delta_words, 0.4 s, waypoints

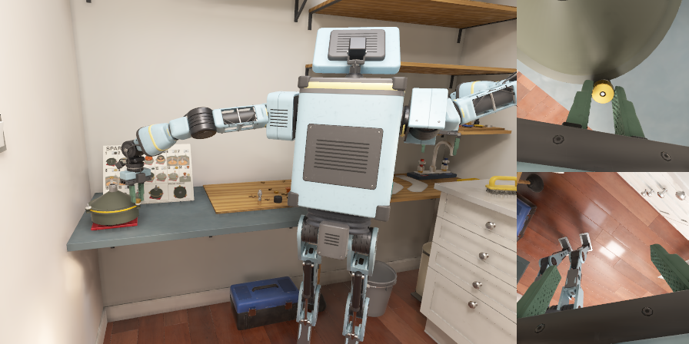R 787 242 1369, 0 100 0, 93 0 -38, 110. L -483 450 1244, 0 100 -1, 61 1 79, 25. Base. Camera 1359, 1 25 97, 100 -3 0

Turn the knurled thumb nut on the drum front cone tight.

R up 1 away 1 tipaway 0 L right 0 cw 41 tipright 1 close 12 B500500500
